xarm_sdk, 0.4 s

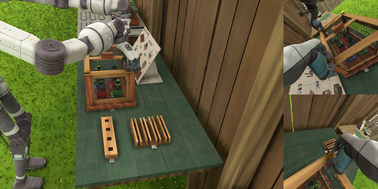R 783 -186 245, -1 1 -100, 52 -85 -1, 8, tips 22 38 132, 27 75 134, 9 56 78. L 792 168 248, 1 -1 -100, 3 100 -1, 10, tips 28 -36 133, 27 -76 135, 9 -56 79. Base. Camera 576 -1374 939, 18 80 -58, 98 -20 3
right.set_servo_cartesian([782.6, -186.4, 244.5, -179.2, 0.2, 31.6])
right.set_gripper_position(55)
right.move_thumb(22.3, 37.6, 132.3)
right.move_index(26.6, 75.3, 134.3)
right.move_middle(8.8, 56.2, 78.2)
left.set_servo_cartesian([792.2, 167.8, 248.2, -179.5, 0.7, 178.1])
left.set_gripper_position(71)
left.move_thumb(27.7, -35.6, 133.0)
left.move_index(26.5, -76.0, 134.5)
left.move_middle(9.0, -55.8, 78.6)
base.move(0.0, 0.0, 0.0)

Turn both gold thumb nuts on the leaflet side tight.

right.set_servo_cartesian([783.9, -184.7, 243.5, -179.1, 0.3, 31.5])
right.set_gripper_position(0)
right.move_thumb(27.5, 50.1, 127.1)
right.move_index(28.8, 62.3, 128.2)
right.move_middle(8.8, 56.2, 78.1)
left.set_servo_cartesian([791.4, 165.9, 246.1, -180.0, 0.4, 162.6])
left.set_gripper_position(0)
left.move_thumb(23.8, -47.6, 128.0)
left.move_index(28.9, -63.2, 127.7)
left.move_middle(9.0, -56.0, 78.3)
base.move(0.0, 0.1, 0.0)
